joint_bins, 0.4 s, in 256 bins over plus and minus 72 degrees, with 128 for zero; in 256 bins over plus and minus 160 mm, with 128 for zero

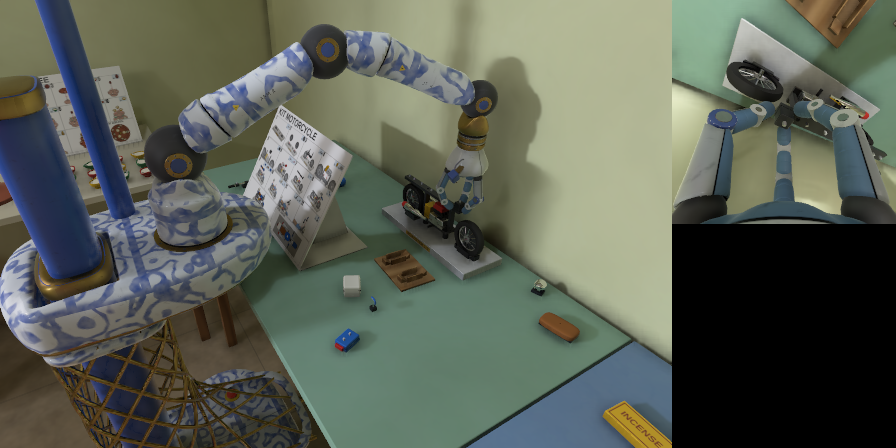R joints 8 57 -20 61 20 67 -117, 634 -174 135, 0 4 -100, 2 100 4, 27, tips 0 -21 146, 19 11 146, -19 11 147. Torso joints 573. Base. Camera -48 -833 674, 40 74 -54, 87 -49 -3

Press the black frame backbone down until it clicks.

128 126 128 127 127 132 129 50 128 128 128 128 128 129 128 128 128 128 128 128 128
